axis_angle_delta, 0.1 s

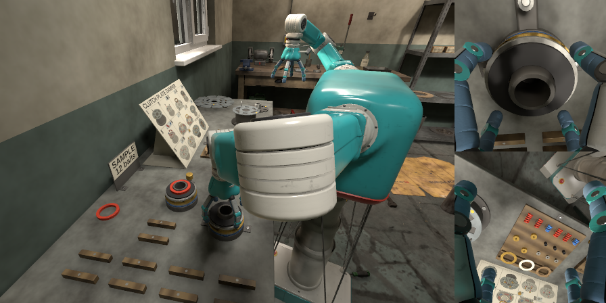R 280 -292 1152, 0 0 -100, 0 100 0, 126, tips 0 -72 123, 71 0 123, 0 71 123, -71 0 123. L 273 369 913, -1 -2 -100, -54 -84 3, 100, tips 0 57 123, 56 0 124, 0 -57 123, -56 0 124. Camera 75 764 1366, 38 -77 -51, -90 -44 1

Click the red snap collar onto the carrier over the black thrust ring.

right position: 0.0 0.0 0.0; rotation: 0.10 0.17 -0.98 0.1; index: 0.0 0.0 0.0; middle: 0.0 0.0 0.0; ring: 0.0 0.0 0.0
left position: 0.8 0.3 1.8; rotation: 1.00 -0.07 -0.01 0.4; gripper: 10.1; thumb: 0.0 -0.1 0.0; index: 0.0 0.0 0.0; middle: 0.0 0.0 0.0; ring: 0.0 0.0 0.0
